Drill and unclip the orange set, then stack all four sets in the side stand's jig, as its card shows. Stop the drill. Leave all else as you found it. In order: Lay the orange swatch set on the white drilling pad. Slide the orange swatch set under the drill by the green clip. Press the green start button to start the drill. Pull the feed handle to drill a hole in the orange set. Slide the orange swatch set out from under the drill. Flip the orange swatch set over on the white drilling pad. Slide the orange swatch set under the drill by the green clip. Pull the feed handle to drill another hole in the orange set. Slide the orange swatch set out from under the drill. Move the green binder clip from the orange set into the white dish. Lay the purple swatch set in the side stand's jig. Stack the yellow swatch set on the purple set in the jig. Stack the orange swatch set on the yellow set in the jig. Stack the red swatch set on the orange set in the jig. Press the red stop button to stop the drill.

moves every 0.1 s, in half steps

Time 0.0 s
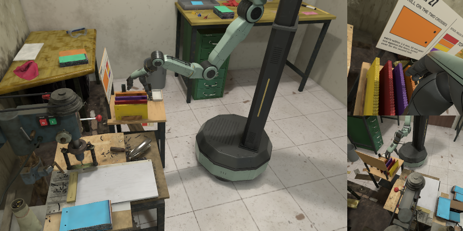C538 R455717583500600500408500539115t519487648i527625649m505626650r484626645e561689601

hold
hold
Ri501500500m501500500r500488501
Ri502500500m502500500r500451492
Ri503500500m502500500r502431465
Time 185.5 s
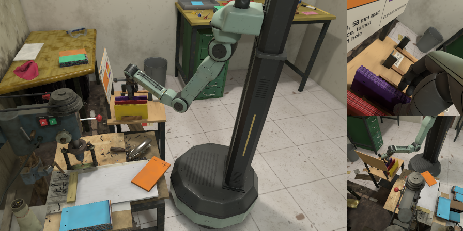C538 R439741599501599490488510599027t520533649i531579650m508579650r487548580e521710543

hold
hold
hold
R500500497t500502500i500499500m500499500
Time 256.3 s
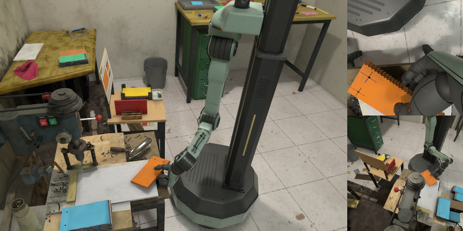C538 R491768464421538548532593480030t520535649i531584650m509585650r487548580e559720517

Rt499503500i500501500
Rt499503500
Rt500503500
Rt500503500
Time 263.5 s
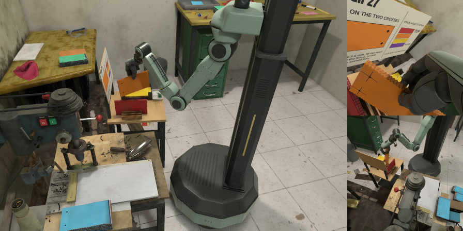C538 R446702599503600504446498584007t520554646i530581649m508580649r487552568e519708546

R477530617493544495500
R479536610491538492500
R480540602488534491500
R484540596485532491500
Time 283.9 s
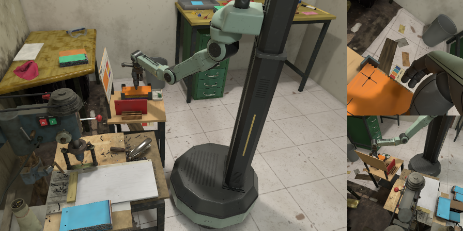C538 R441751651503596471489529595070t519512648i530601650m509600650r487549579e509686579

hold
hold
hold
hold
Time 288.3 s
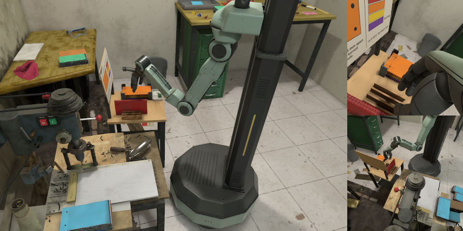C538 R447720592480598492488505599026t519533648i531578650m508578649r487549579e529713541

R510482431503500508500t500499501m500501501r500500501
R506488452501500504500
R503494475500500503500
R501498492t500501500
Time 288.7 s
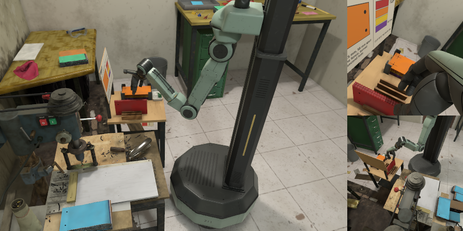C538 R448718583476597494489503599027t519533649i531579650m508579650r487549580e533715535

R499500498
hold
hold
hold
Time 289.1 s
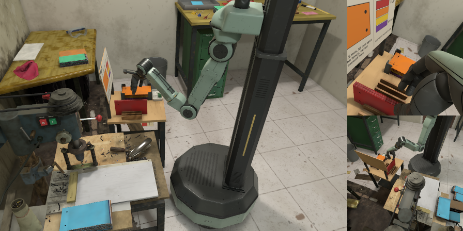C538 R447718583476597494489503599027t520533649i531579650m508579650r487549580e533715535

hold
hold
hold
hold
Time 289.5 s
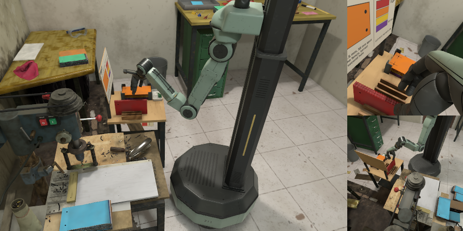C538 R447718583476597494489503599027t520533649i531579650m508579650r487549580e533715535

R498504501502500499500
R488522504503500490500
R476544508505500481500
R467562513509500473500
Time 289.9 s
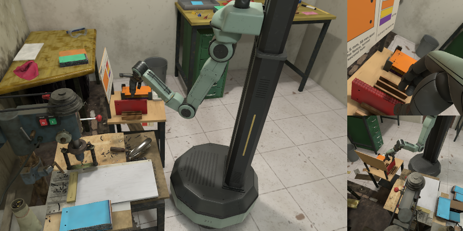C538 R444725585487599497489502599027t520533649i531579650m508579650r487549580e530714536

R465570514509498470500
R476560508507498479500
R490544503504500492500
R498532501
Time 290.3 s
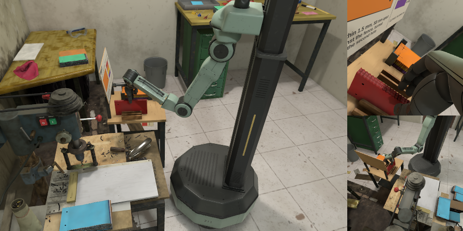C538 R441737587500600500488500599027t520533649i531579650m508579650r487549580e525712536

R500526500500500500500
R500514500
hold
R500500500
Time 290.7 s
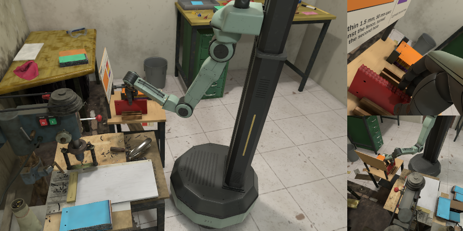C538 R441740587500600500488500599027t520533649i531579650m508579650r487549580e526713536

hold
hold
hold
Rm500499499
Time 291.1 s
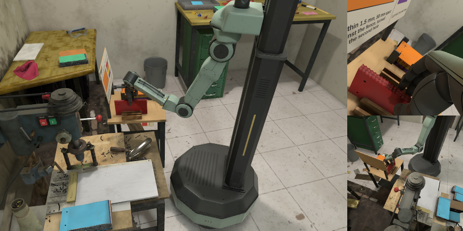C538 R441740587500600500488500599027t520533649i531579650m508579650r487549580e526713536

Rt500504500i500497500m500495499
Rt500505500i500495500m500495500
Rt500505500m500496500
Rt500504500i500495500m500495500
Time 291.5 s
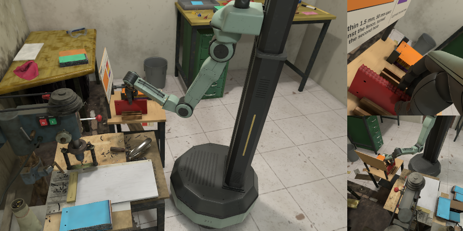C538 R441740587500600500488500599017t520538649i531574650m508573650r487549580e526713536

Rt500504500i500495500m500495500
Rt500504500i500495500m500495500
Rt499500500i500495500m500500499
Rt500502499i500499499m500499499
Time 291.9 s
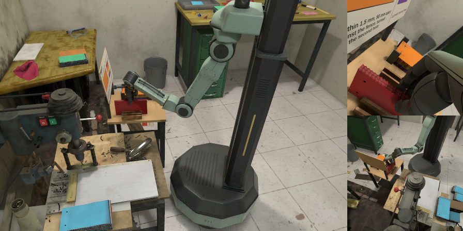C538 R441740587500600500488500599012t520539649i531569650m508570650r487549580e526713536

R500500500t501513496i499495498m500494498r500500498
Rt502525491i498491496m499489495r500500496
Rt503531488i497486495m499486494
Rt503529488m499486493r500500496
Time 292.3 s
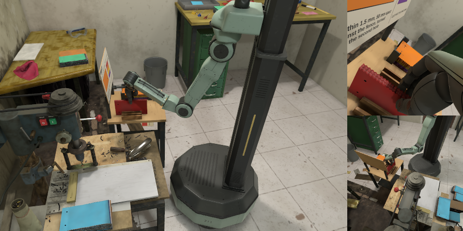C538 R441740587500600500488500599007t520543648i530569650m509569649r487549576e526713536

R500498500t503528489r500500497
Rr500500497
Rm498486493r500501497
hold
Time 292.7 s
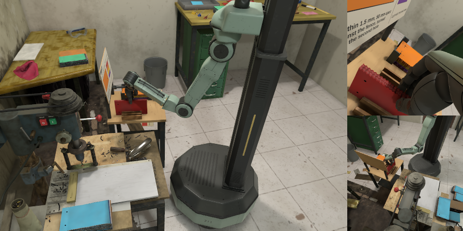C538 R441740587500600500488500599007t520543648i530569650m509569649r487549572e526713536

R500498500t503526489r500501497
R500484500t503524490i499488495m499487494r500501497
R500466500t503523491m499488494
R501444502t503522492i499489496r499501498
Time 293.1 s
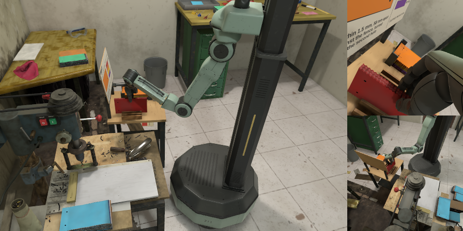C538 R441735587500600500488500599007t520543648i531569649m508569649r487551569e525712536

R501428507m499488495
R499434541492500499500t502521492i498490496r500501499
R500450584482500496500m500489495
R499464612478500494500t502521493
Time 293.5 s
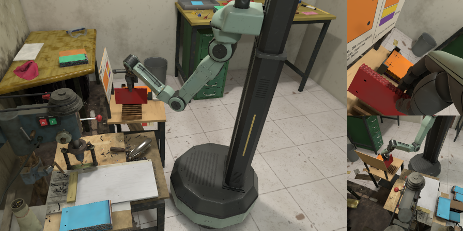C538 R441722599501600491488509599007t520542648i531569649m508569650r486552567e517708543

R498470621478500494500
R496474622478500494500
R495476621479500493500
R497486609483500491500
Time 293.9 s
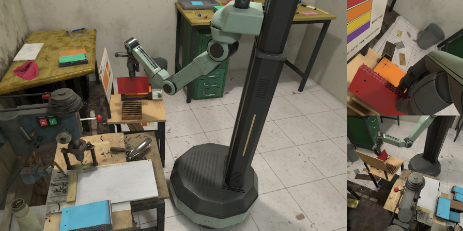C538 R441717625507596474489526596008t520542648i531569649m509569650r486552567e507695564

R498494595487502490500
R498500575490502490500
R498504552494502492500
R498506530499502496500
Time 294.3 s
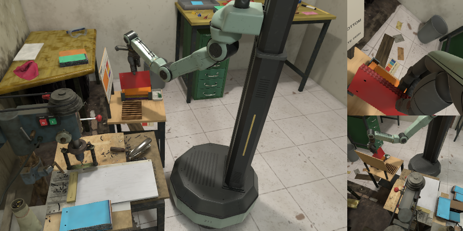C538 R441717640513593466492535593008t520542648i531569649m509569650r486552567e502681578

R499504511
hold
hold
hold
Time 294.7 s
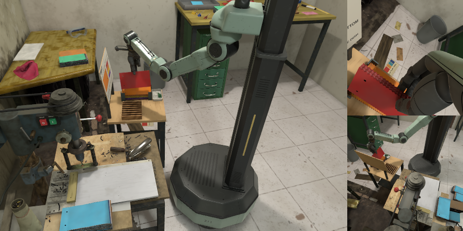C538 R441717641513593467493534594008t520542648i531569649m509569650r486552567e502680578

hold
hold
Rt502520492i498491497
hold
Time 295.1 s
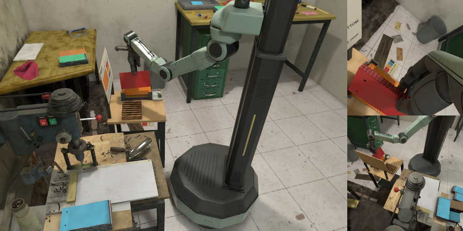C538 R441717641513593467493534594008t520542648i531569650m509569650r486552567e502681578

hold
hold
hold
hold
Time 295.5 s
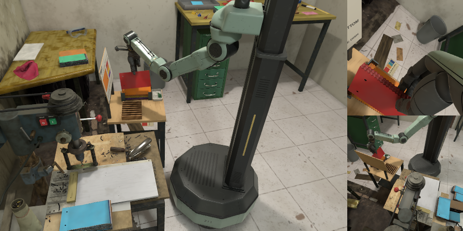C538 R441717641513593467493534594008t520542648i530569650m509569649r486552567e502681578

hold
hold
hold
hold
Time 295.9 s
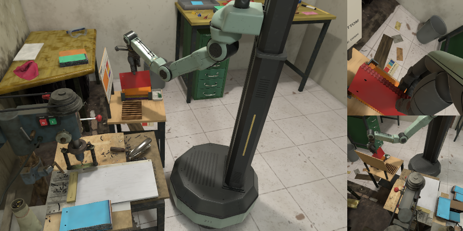C538 R441717641513593467493534594008t520542648i530569650m509569649r486552567e502681578

R499508498499498496500
R499518498499496493500
R499522498499498496500
R498520501t502520493m498488494
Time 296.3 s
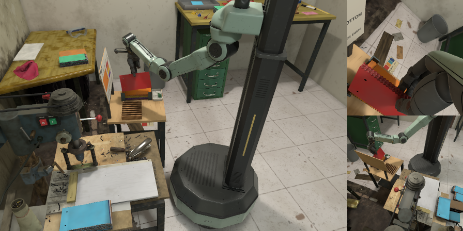C538 R441721640517593466492535593008t520542648i530569650m509569649r486552567e501680578

R496516501
R493512498500500503500
R498510497499500506500
R504510499499500508500
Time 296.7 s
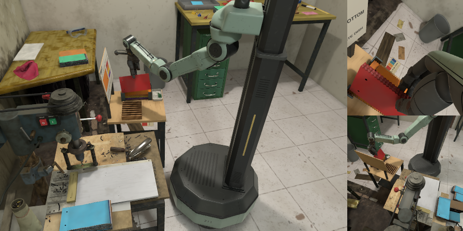C538 R440724640514593466491535593008t520542648i530569650m507568649r486552567e502681578

R511512501499500511500
R516512500498500514500
R515514493
R509512488500500503500
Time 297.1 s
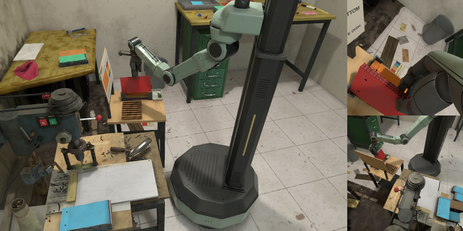C538 R442727640507594466488535593008t520542648i530569650m507568649r486552567e507687576

R507512487
R509514488
Rt500520494m500489495
hold
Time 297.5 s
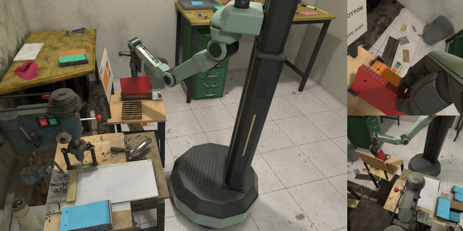C538 R442727638506594466488534593007t521542648i530569650m508568649r486552567e507688575

hold
hold
hold
hold
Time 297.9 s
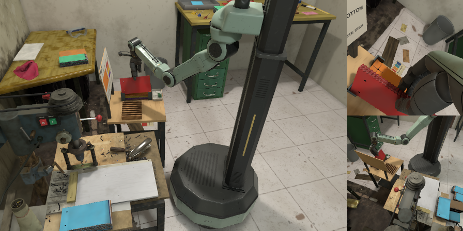C538 R442727638506594466488534593007t521543649i531569650m509568649r486552567e507688575

hold
hold
hold
hold
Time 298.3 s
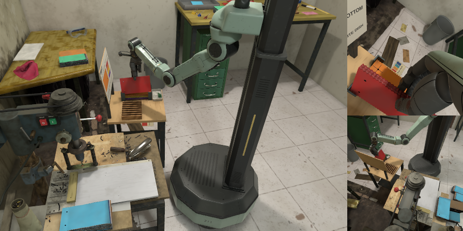C538 R442727638506594466488534593007t521543649i531569650m509568649r486552567e507688575

R508500497
R506484498499500496500
R500472503500500490500
R492462509502500486500
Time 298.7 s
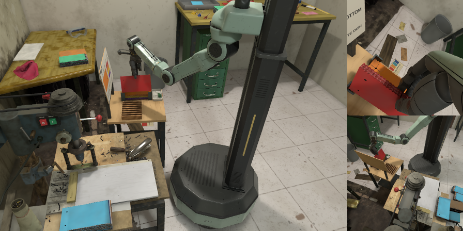C538 R443722639511593466490535593008t520542649i530569650m509568649r486552567e506686576

R489462511503500488500
R492470509503500490500
R497484505501500494500
R498494501
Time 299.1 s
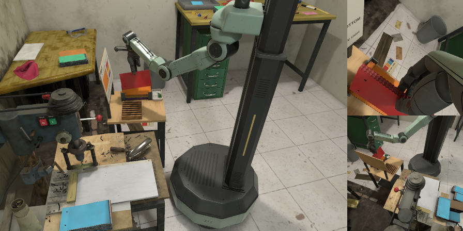C538 R441717641517593467492535593008t520542649i530569650m509569649r486552567e501679579

hold
hold
hold
hold
